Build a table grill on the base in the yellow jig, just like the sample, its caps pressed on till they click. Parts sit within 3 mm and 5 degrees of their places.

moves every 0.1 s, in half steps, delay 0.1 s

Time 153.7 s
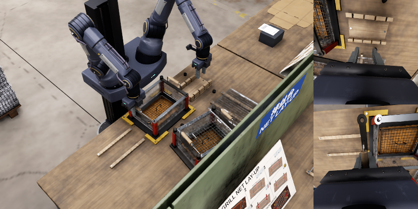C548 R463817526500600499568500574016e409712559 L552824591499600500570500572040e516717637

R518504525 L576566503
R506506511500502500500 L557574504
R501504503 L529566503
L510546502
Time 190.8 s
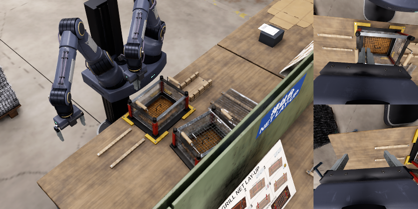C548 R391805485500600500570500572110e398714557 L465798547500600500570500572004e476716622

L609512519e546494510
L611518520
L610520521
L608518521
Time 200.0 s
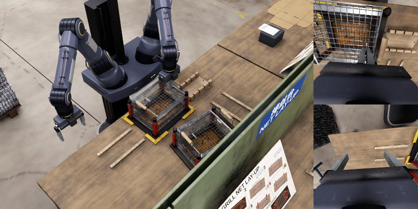C548 R391805485500600500570500572110e398714557 L503816563500600500569500572004e494714627

L500520504
L500522504
L499518502
L499514502499500502500
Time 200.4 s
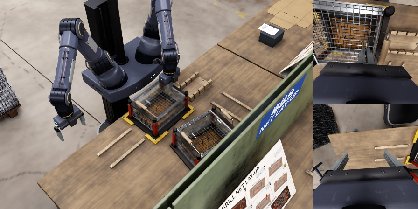C548 R391805485500600500570500572110e398714557 L503821563499600500569500572004e495715625

L499508502
hold
hold
L501500503500500500514
hold
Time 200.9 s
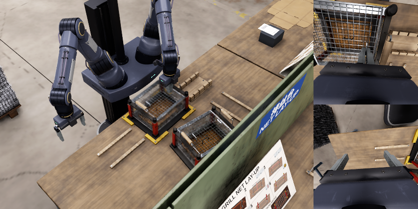C548 R391805485500600500570500572110e398714557 L503822562499600500569501572004e495716624

hold
hold
hold
L498498504
hold
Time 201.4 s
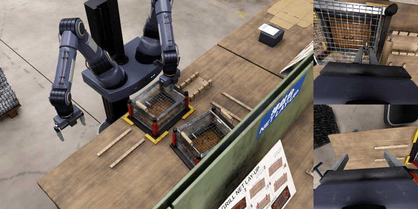C548 R391805485500600500570500572110e398714557 L503822563499600500569501572018e495716624

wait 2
L501486503
L501470503
L501446503
L503424503
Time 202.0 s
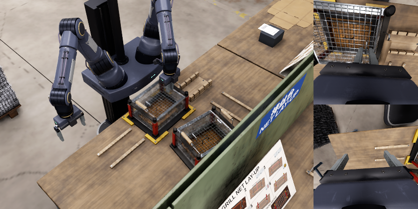C548 R391805485500600500570500572110e398714557 L503818563499600500569501572018e495714628

L511408505
L523404507
L546414510
L566434514500500500540
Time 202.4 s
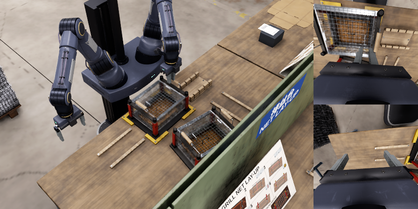C548 R391805485500600500570500572110e398714557 L507799563499600500569501572018e497711637

L587460519500500500540
L599486523501500498540
L605510524501500498540
L607524523500500500540
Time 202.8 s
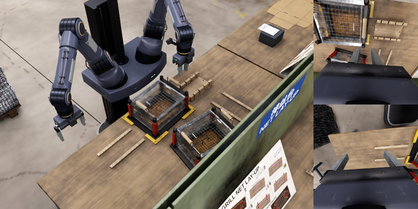C548 R391805485500600500570500572110e398714556 L526792567499600500569500572048e503712638

L607530523500500500540
L607534523501500498540
L591536520499500497526e531518476
L575536518e526518478
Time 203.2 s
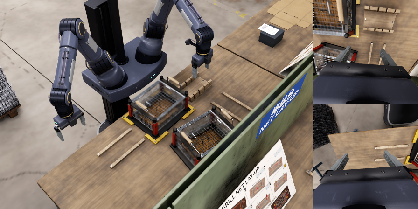C548 R391805485500600500570500572110e398714556 L546798571499600501569500572098e510715635

L551530512
L529524508
L511512505
hold
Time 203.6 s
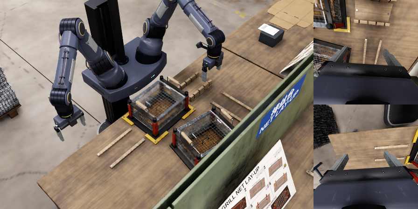C548 R391805485500600500570500572110e398714557 L559805573500600500569500572110e515718632

hold
hold
L501498503
hold
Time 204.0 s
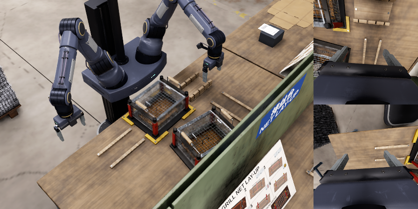C548 R391805485500600500570500572110e398714557 L559805573500600500569500572110e515718632

hold
hold
hold
hold
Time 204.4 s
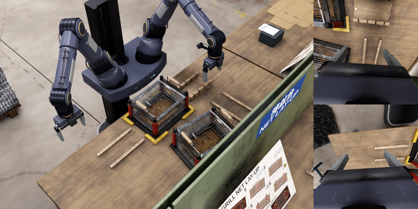C548 R391805485500600500570500572110e398714557 L559805573500600500569500572110e515718632

done
